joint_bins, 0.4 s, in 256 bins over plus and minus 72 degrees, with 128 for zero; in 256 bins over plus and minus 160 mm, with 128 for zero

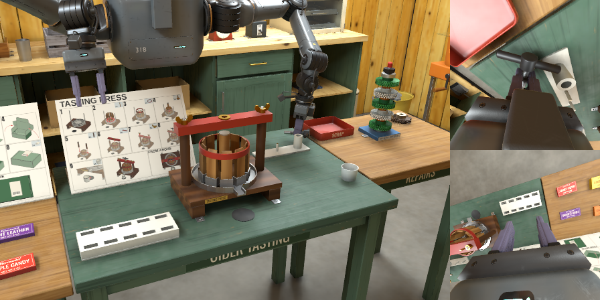R joints 137 52 -120 117 -74 12 -25, 494 -274 1153, 33 2 -94, -2 -100 -3, 47. L joints 80 113 -118 121 -58 -10 145, 146 515 822, -6 -8 -100, 79 -61 0, 15. Torso joints 583. Base. Camera 1601 -339 1518, -85 32 -42, 35 94 1

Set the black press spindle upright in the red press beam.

128 115 141 139 136 144 172 128 123 129 157 141 105 148 110 0 127 128 128 128
